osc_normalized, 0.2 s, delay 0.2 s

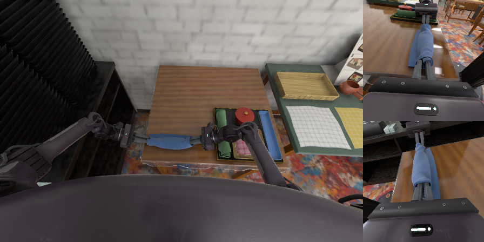R 402 -26 730, -3 87 -50, 100 -1 -8, 5. L 401 202 726, 0 -91 -41, -100 -1 2, 10. Base. Head 3 60. Camera 121 5 1432, 50 2 -87, 5 -100 0

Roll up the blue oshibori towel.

[0.000, 0.000, 0.000, 0.000, 0.000, 0.000, 0.90, 0.000, 0.057, 0.013, 0.000, 0.000, 0.000, 0.82, 0.000, 0.000, 0.000, 0.000, 0.000]
